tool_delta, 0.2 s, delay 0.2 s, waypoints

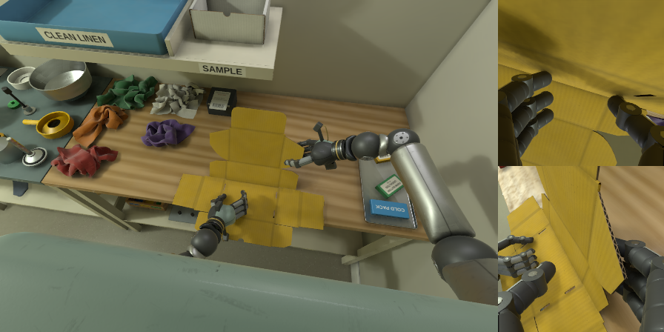R 153 656 430, -71 65 27, 57 31 76, 55, tips 0 -37 145, 23 34 147, 0 36 147, -23 36 147. L -60 787 336, 29 52 81, -95 23 19, 58, tips 0 38 145, 23 -39 147, 0 -38 147, -23 -38 147. Base. Head 8 59. Camera 814, 0 86 52, 100 0 0

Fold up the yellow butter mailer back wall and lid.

R462444479498486451499t500500501i500499500m500499500r500499500 L505502503501501499507t500506501i500501500m500499500r500499500 B500500500
